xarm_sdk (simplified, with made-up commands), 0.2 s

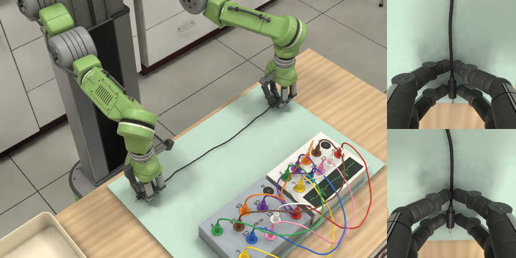R 495 -237 28, 0 1 -100, 100 -1 0, 0, tips 18 -7 147, 18 8 147, -18 11 147, -18 -15 147. L 501 255 28, 0 -1 -100, -100 0 0, 0, tips 18 7 147, 18 -8 147, -18 -11 147, -18 14 148. Base. Camera 1128 -628 1082, -50 44 -75, 67 75 -1
right.set_servo_cartesian([495.5, -237.1, 27.6, 180.0, -0.6, 89.3])
right.set_gripper_position(0)
right.move_thumb(18.5, -7.2, 146.8)
right.move_index(18.4, 8.4, 147.0)
right.move_middle(-18.4, 10.7, 147.1)
right.move_ring(-18.4, -14.9, 147.3)
left.set_servo_cartesian([501.0, 255.2, 27.9, 179.8, -0.7, -90.2])
left.set_gripper_position(0)
left.move_thumb(18.2, 7.4, 147.1)
left.move_index(18.4, -8.0, 147.2)
left.move_middle(-18.4, -10.8, 147.3)
left.move_ring(-18.4, 14.5, 147.6)
base.move(0.0, 0.0, 0.0)

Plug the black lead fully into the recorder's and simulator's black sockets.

right.set_servo_cartesian([496.2, -237.2, 23.7, 180.0, -0.8, 89.4])
right.move_thumb(18.5, -2.9, 146.5)
right.move_index(18.4, 2.4, 147.0)
right.move_middle(-18.4, 12.1, 147.0)
right.move_ring(-18.4, -8.2, 146.2)
left.set_servo_cartesian([501.7, 255.0, 24.0, 179.7, -0.9, -90.3])
left.set_gripper_position(2)
left.move_thumb(18.1, 1.4, 146.1)
left.move_index(18.4, -2.5, 146.9)
left.move_middle(-18.4, -10.9, 147.0)
left.move_ring(-18.4, 12.5, 146.6)
